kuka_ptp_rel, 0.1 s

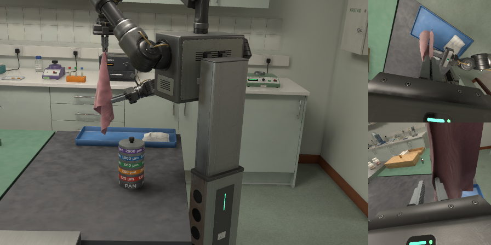R joints 61 9 -97 104 2 -29 64, 455 211 246, 32 91 -28, 94 -33 0, 26. L joints 138 20 -124 93 -74 43 136, 531 212 487, 0 0 -100, -33 -94 0, 3. Torso joints 897. Base. Camera -1247 1080 743, 75 -59 -30, -60 -80 5

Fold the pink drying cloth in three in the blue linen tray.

R: PTP_REL {A1 -0.01, A2 -0.16, A3 0.00, A4 -0.24, A5 -0.05, A6 0.05, A7 0.03}
L: PTP_REL {A1 -0.03, A2 0.09, A3 -0.09, A4 -0.05, A5 0.02, A6 -0.01, A7 -0.14}
L: GRIP(4.5)
